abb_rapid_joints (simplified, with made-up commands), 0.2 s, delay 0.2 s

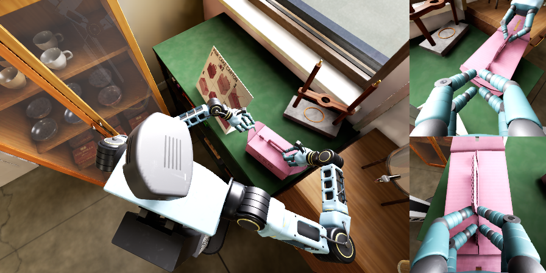R joints -18 68 6 99 100 -66 21, 413 -366 125, 22 53 -82, 91 -41 -2, 1, tips 19 -12 129, 19 5 128, -19 10 128, -19 -8 130. L joints 37 6 -50 83 -122 57 -124, 489 -152 170, 16 -77 -61, -98 -20 0, 2, tips 19 9 131, 19 -9 131, -19 -9 131, -19 10 131. Torso joints 867. Base. Camera -10 -177 1065, 37 22 -90, 36 -93 -8
T_ROB_R: MoveAbsJ [-18.2,67.8,5.7,99.4,100.1,-65.9,21.0], v10, fine, tool0;
T_ROB_R: g_MoveTo 1.2;
T_ROB_R: Set_thumb [18.7,-12.1,128.7];
T_ROB_R: Set_index [18.6,5.3,128.4];
T_ROB_R: Set_middle [-18.6,9.7,127.5];
T_ROB_R: Set_ring [-18.6,-8.3,129.7];
T_ROB_L: MoveAbsJ [36.8,5.8,-50.4,83.2,-121.7,57.3,-123.6], v10, fine, tool0;
T_ROB_L: g_MoveTo 2.3;
T_ROB_L: Set_thumb [18.5,9.2,130.8];
T_ROB_L: Set_index [18.6,-9.3,131.1];
T_ROB_L: Set_middle [-18.6,-9.0,130.9];
T_ROB_L: Set_ring [-18.6,9.9,131.3];
Set_torso [866.8];
Set_base [0.0,0.0,0.0];

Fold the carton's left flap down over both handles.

T_ROB_R: MoveAbsJ [-11.0,67.5,-0.1,95.3,101.6,-70.2,21.6], v150, fine, tool0;
T_ROB_R: g_MoveTo 0.0;
T_ROB_R: Set_thumb [18.7,-10.1,127.8];
T_ROB_R: Set_index [18.6,-2.7,124.4];
T_ROB_R: Set_middle [-18.6,11.6,128.5];
T_ROB_R: Set_ring [-18.6,2.7,124.8];
T_ROB_L: MoveAbsJ [36.6,-0.1,-52.6,81.3,-127.7,56.5,-119.2], v150, fine, tool0;
T_ROB_L: Set_thumb [18.5,9.3,130.7];
T_ROB_L: Set_index [18.6,-9.3,130.8];
T_ROB_L: Set_middle [-18.6,-9.2,130.8];
T_ROB_L: Set_ring [-18.6,9.9,131.2];
Set_base [0.0,0.2,0.0];
